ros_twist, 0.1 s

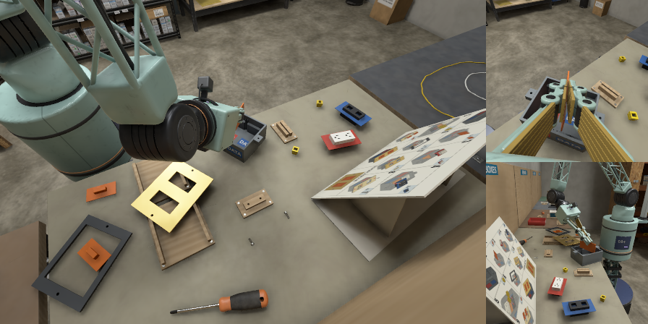R 485 -369 118, 60 54 -59, 66 -75 -2, 2. Base. Camera 287 -812 570, 25 52 -82, 89 -46 -1

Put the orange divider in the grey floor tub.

twist: {linear: {x: -0.001, y: 0.001, z: -0.010}, angular: {x: -0.06, y: -0.01, z: -0.06}}
gripper: {position: 0.000}
cmd_vel: {linear: {x: 0.000, y: 0.000}, angular: {z: 0.00}}
